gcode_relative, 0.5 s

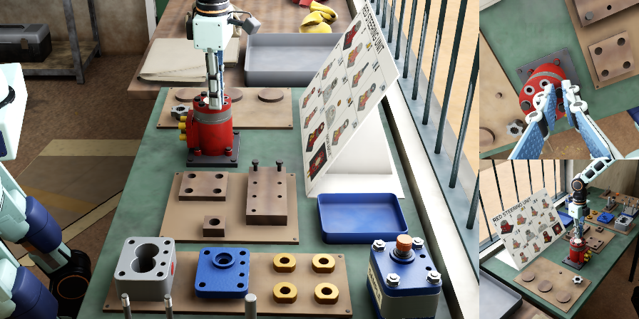R 489 18 968, -1 0 -100, -38 -93 0, 12. Base. Camera 314 -1095 1527, 16 83 -53, 98 -21 -2

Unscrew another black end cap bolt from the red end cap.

G91 G1 X-0.6 Y5.6 Z0.2 A-0.4 B-0.2 C51.5 S7.3
